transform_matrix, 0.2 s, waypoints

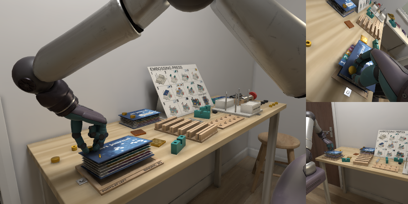R 565 216 68, 0 0 -100, 3 -100 0, 12, tips 14 33 124, 24 63 125, 6 57 123, -10 43 56, -22 41 51. Base. Camera 83 433 298, 71 -67 -21, -69 -72 -3
matrix: 0.999 0.033 0.004 0.565 0.033 -0.999 0.000 0.216 0.004 0.000 -1.000 0.068; gripper: 0.012; thumb: 0.014 0.033 0.124; index: 0.024 0.063 0.125; middle: 0.006 0.057 0.123; ring: -0.010 0.043 0.056; little: -0.022 0.041 0.051
base: 0.000 0.000 0.000

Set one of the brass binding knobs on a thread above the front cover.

matrix: 0.999 0.033 -0.002 0.560 0.033 -0.999 -0.001 0.216 -0.002 0.001 -1.000 0.067; gripper: 0.000; thumb: 0.019 0.040 0.122; index: 0.023 0.059 0.124; middle: 0.006 0.057 0.124
